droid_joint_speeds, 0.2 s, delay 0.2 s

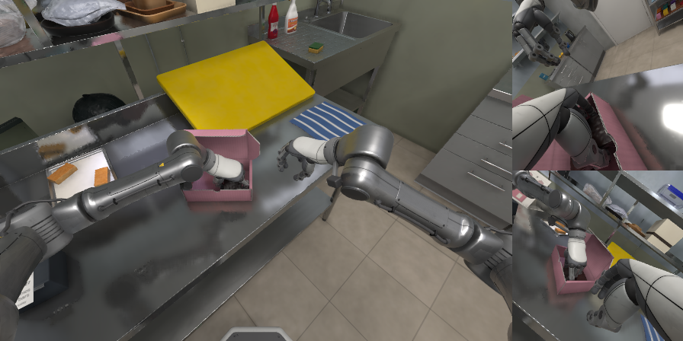R joints 29 45 -38 134 41 -66 25, 545 -96 1002, 15 18 -97, 66 71 23, 30, tips 15 28 134, 25 73 136, 7 73 136, -10 44 71. L joints 39 42 -51 112 63 -60 -29, 581 78 881, 21 0 -98, -2 100 0, 38, tips 12 -13 134, 17 -88 136, 7 -47 74, -11 -44 66. Torso joints 782. Base. Head 0 49. Camera 133 0 1478, 66 0 -75, 0 -100 0

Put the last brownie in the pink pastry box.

[0.00, 0.00, 0.00, 0.00, 0.00, 0.00, 0.00, 0.71, 0.000, 0.000, 0.000, 0.000, 0.000, 0.000, 0.000, 0.000, 0.000, 0.000, 0.000, 0.000, -0.01, 0.01, 0.00, 0.02, -0.01, 0.00, 0.01, 0.77, 0.000, 0.000, 0.000, 0.000, 0.000, 0.000, 0.000, 0.000, 0.000, 0.000, 0.000, 0.000, 0.000, 0.000, 0.000, 0.00, 0.00, 0.00]
